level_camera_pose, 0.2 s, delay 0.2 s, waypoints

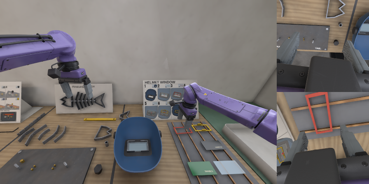R 272 427 410, 0 100 -1, 7 -1 -100, 70. L -276 217 375, 0 100 0, 99 0 -11, 94. Base. Camera 512, 0 47 88, 100 0 0
R568607352500600499507499400070 L431554344500600500599500489094 B500500500

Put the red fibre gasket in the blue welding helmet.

R570615353500600500507500400070
